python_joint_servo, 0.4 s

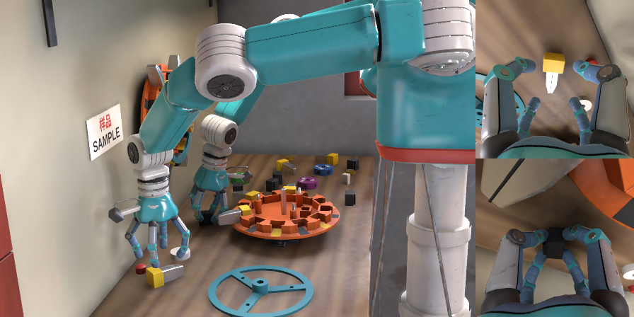R joints 81 17 -116 62 90 -41 -4, 534 -105 27, 20 1 -98, 31 95 7, 28, tips 0 -20 123, 23 0 122, 0 22 122, -22 0 123. L joints 84 26 -119 58 -64 49 50, 541 187 64, 0 0 -100, 98 18 0, 67, tips 0 40 124, 41 0 123, 0 -40 123, -41 0 123. Torso joints 582. Base. Camera 98 1233 592, 24 -93 -29, -97 -24 -5
right.servo_j([1.407, 0.303, -2.033, 1.076, 1.574, -0.719, -0.077])
right.gripper.move(0.028)
right.move_thumb(0.000, -0.020, 0.123)
right.move_index(0.023, 0.000, 0.122)
right.move_middle(0.000, 0.022, 0.122)
right.move_ring(-0.022, 0.000, 0.123)
left.servo_j([1.462, 0.450, -2.080, 1.015, -1.109, 0.857, 0.870])
left.gripper.move(0.067)
left.move_thumb(0.000, 0.040, 0.124)
left.move_index(0.041, 0.000, 0.123)
left.move_middle(0.000, -0.040, 0.123)
left.move_ring(-0.041, 0.000, 0.123)
torso.move(0.582)
base.move(0.000, 0.000, 0.000)

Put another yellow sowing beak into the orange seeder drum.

right.servo_j([1.526, 0.381, -2.052, 1.296, 1.577, -0.736, -0.218])
right.gripper.move(0.013)
right.move_thumb(0.000, -0.009, 0.117)
right.move_index(0.009, 0.000, 0.116)
right.move_middle(0.000, 0.010, 0.117)
right.move_ring(-0.006, 0.000, 0.115)
left.servo_j([1.462, 0.450, -2.081, 1.016, -1.109, 0.856, 0.871])
left.move_middle(0.000, -0.041, 0.123)
